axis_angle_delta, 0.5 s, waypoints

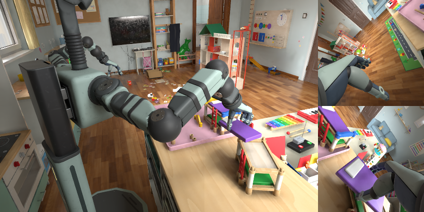R 388 -550 171, 0 1 -100, 94 -33 0, 69, tips 13 -1 105, 20 80 106, 5 80 105, -8 37 47. L 396 347 204, -1 0 -100, -100 0 1, 81, tips 13 10 103, 18 -89 104, 3 -89 105, -11 -90 102. Base. Camera -256 -857 572, 59 69 -42, 74 -67 -6

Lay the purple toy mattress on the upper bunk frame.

right position: -1.4 -8.8 -2.1; rotation: -0.01 0.00 -1.00 29.2; gripper: 5.4; thumb: 0.0 1.7 0.1; index: 0.0 -0.8 0.1; middle: 0.0 -0.8 0.0; ring: 0.0 0.0 0.0
left position: 0.0 0.0 0.0
base: 0.0 0.0 0.0
